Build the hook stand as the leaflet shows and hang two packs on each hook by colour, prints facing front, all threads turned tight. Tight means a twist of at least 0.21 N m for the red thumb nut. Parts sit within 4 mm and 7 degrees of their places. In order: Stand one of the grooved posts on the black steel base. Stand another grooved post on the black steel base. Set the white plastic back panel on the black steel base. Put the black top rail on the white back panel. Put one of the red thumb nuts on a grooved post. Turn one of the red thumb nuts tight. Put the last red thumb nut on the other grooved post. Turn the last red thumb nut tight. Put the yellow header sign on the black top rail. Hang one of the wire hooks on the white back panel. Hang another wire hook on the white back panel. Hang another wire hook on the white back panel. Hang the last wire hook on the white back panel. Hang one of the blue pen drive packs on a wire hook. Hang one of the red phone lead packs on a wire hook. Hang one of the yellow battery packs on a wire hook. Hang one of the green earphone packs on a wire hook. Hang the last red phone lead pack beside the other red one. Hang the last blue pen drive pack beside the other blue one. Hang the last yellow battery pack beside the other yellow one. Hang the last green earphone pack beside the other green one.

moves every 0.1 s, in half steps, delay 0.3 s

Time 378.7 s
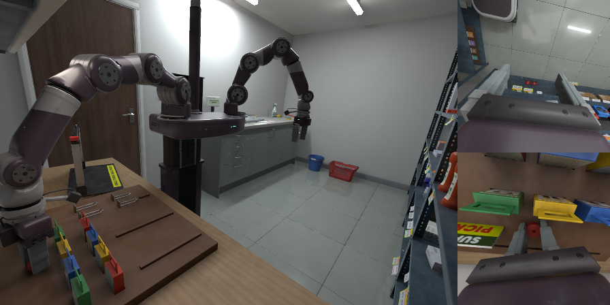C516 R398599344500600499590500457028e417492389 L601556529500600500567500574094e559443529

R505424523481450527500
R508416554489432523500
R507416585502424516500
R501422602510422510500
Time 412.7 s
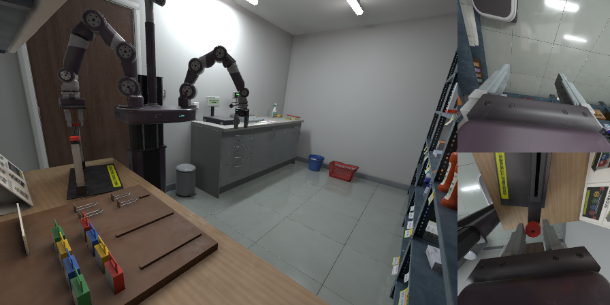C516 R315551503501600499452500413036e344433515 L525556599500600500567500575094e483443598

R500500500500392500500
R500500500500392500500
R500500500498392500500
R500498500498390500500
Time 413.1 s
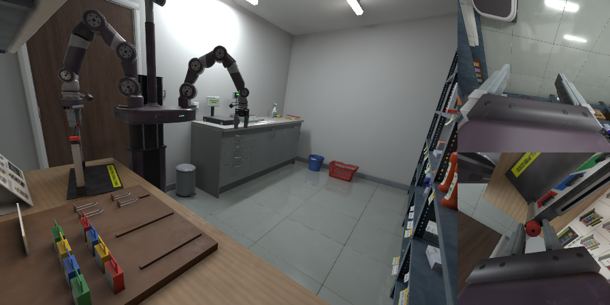C516 R315551503501600499532499405036e344433515 L525556599500600500567500575094e483443598

R500498500500390500500
R500500500498392500500
R500500500498404500464
R500498500500446502500
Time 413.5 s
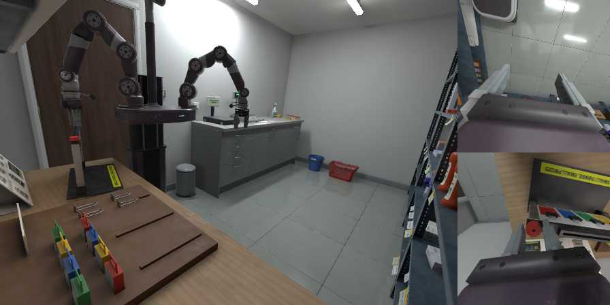C516 R315551503502600500592498460036e344433515 L525556599500600500567500575094e483443598

hold
hold
R498498500500514500500
R498498500500554500500
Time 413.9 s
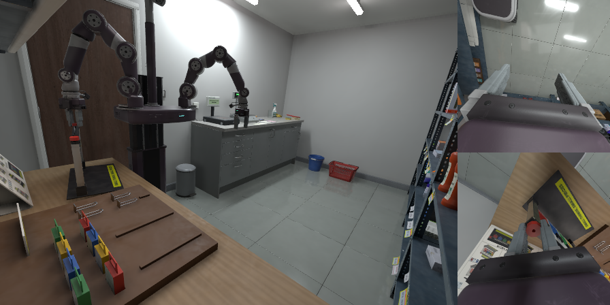C516 R315551503502600500600498504029e344433515 L525556599500600500567500575094e483443598

R500498500500592500500
R500498500502606500500
R500498500502608500500
R500498500502608500500
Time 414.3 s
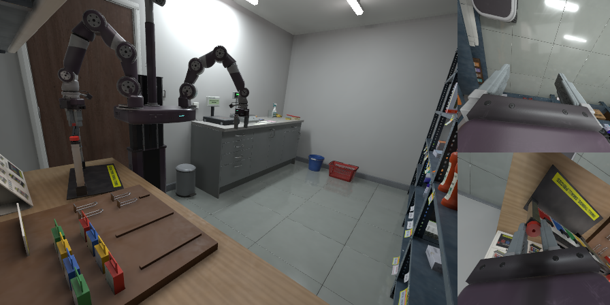C516 R315551503501600499594498466029e344433516 L525556599500600500567500575094e483443598

R500500500502606500500
R502500500502606498500
R502500500502606498500
R502500500502608498500
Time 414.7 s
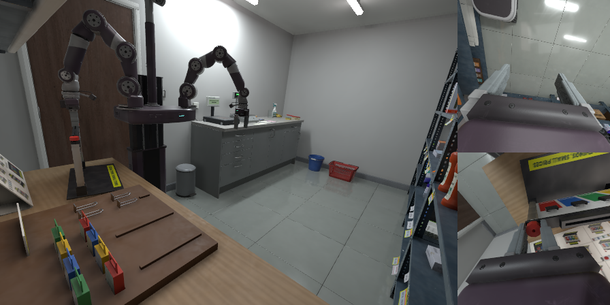C516 R315551503501600499539499408029e344433515 L525556599500600500567500575094e483443598

R502498500502608500500
R502500500502610500500
R500500500502608498500
R502500500502608498500
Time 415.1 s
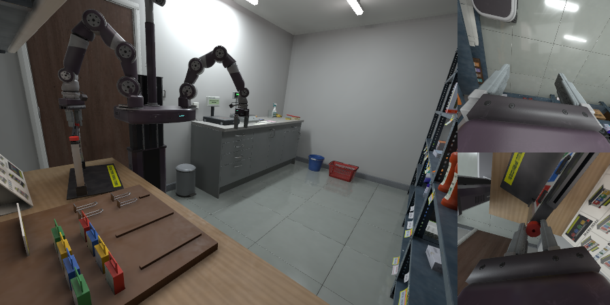C516 R315551503501600499460500409029e344433515 L525556599500600500567500575094e483443598

R502500500502608500500
R500500500502608500500
R500500500502598500500
R500498500502572498500
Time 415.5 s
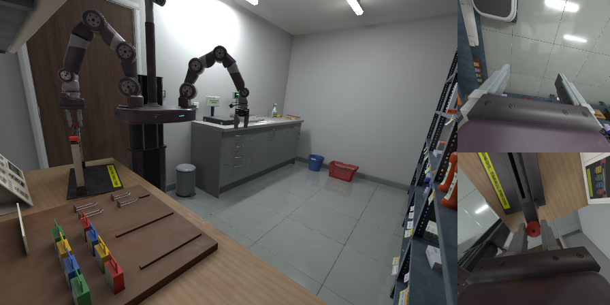C516 R315551503501600499405501468028e344433515 L525556599500600500567500575094e483443598

R500500500500496500500
hold
hold
hold
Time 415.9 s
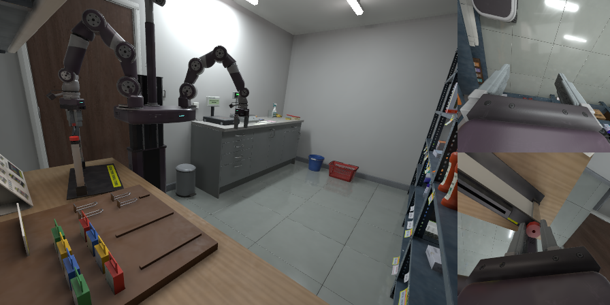C516 R315551503501600499400501508028e344433515 L525556599500600500567500575094e483443598

hold
R500500500500498500514
hold
hold
hold
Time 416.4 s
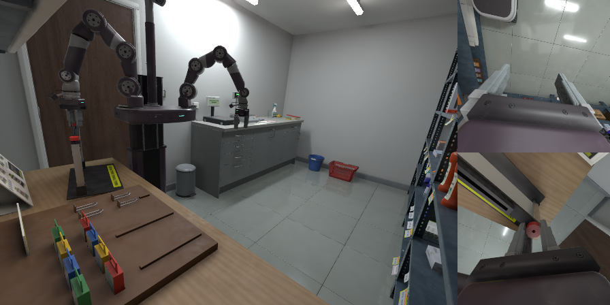C516 R315551503501600499400501504028e344433515 L525556599500600500567500575094e483443598

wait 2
R500466498
R502438489498498498500
R517438455495492495500
R532452415490486492490
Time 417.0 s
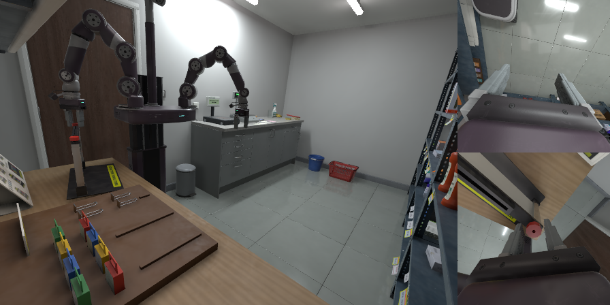C516 R315551503501600499400501504042e346431516 L525556599500600500567500575094e483443598

R538472389486482491500
R540490378484482491488
R543504373480480492500
R542512376478480493500
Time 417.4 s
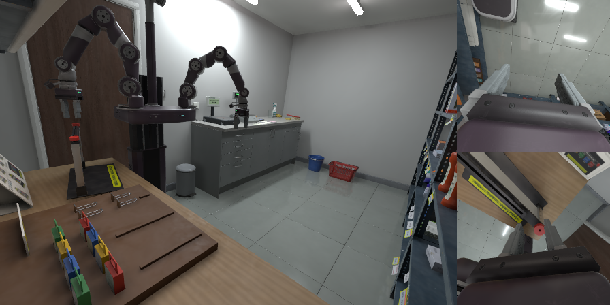C516 R319539493503600495400503498042e353428516 L525556599500600500567500575094e483443598

R542520378476480495500
R543526380477480497500
R541530382475480497500
R541538380475478497500
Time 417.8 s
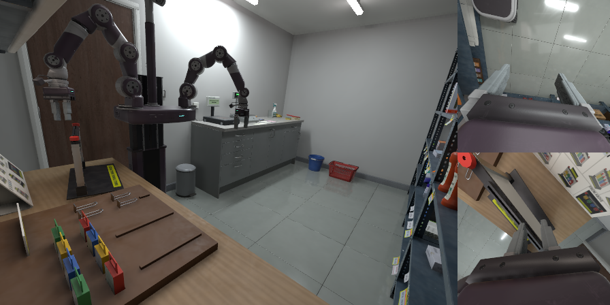C516 R328539466510598484402507482030e353430507 L525556599500600500567500575094e483443598

R539542384475478497500
R538546389475480499500
R538550389473480500500
R539552391475480497500
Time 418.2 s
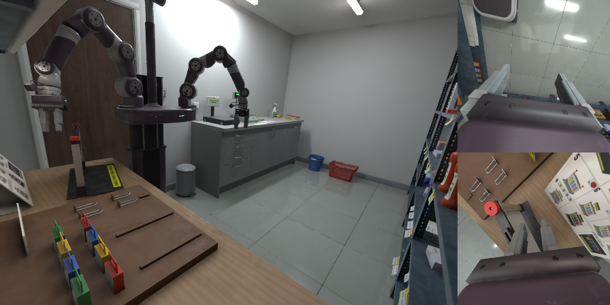C516 R339548437516594469407504464030e350441489 L525556599500600500567500575094e483443598

R539554393477478497500
R539558393477478497500
R540560397476478495500
R541560399478478493500
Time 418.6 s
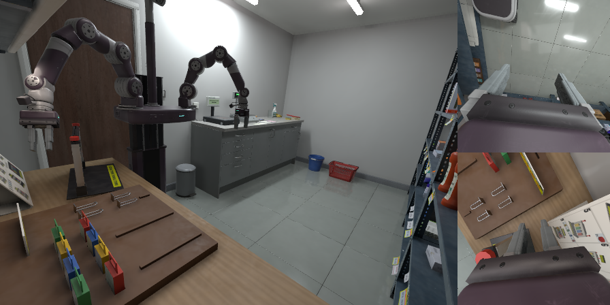C516 R348559412523588457414498449030e351458474 L525556599500600500567500575094e483443598

R543558398481476488500
R542554402484476483500
R534542425489480480500
R527528449492486481500
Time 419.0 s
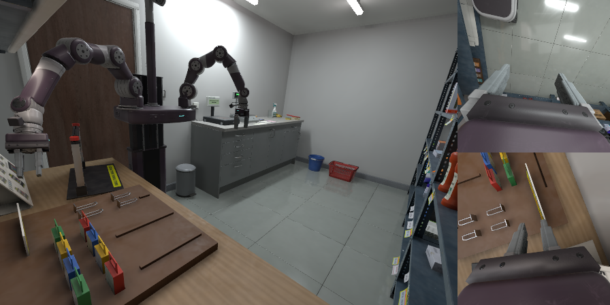C516 R357573389535580451424494435030e351481461 L525556599500600500567500575094e483443598

R515512476493494489500
R505502495497498495500
hold
hold
